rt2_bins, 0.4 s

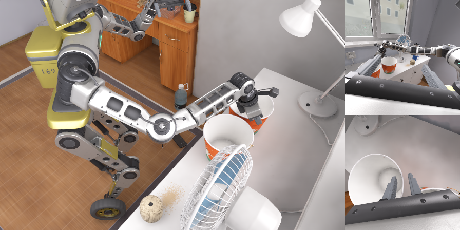R 665 -247 145, 48 6 -87, -2 -100 -8, 30. L 395 118 393, 7 -100 -7, -99 -6 -11, 110. Camera 274 -846 858, 8 67 -74, 99 -12 0

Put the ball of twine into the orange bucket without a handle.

0 121 124 148 128 128 124 174 128 128 128 128 128 128 0
